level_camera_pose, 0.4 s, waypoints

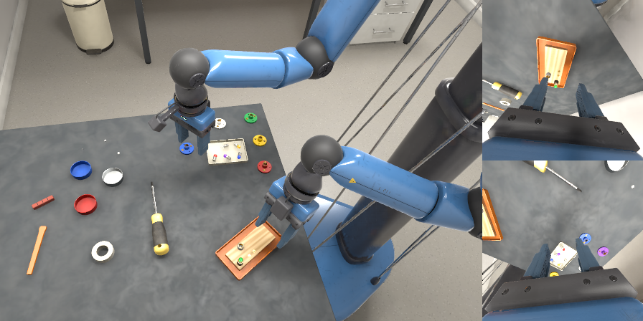R -59 672 522, 0 100 0, -82 0 58, 50. L 128 712 320, -27 93 -25, 69 0 -73, 56. Camera 809, 7 81 58, 100 -8 0
R485668381500600500418500558050 L532678330473593475569500427056

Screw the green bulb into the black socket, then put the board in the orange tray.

done
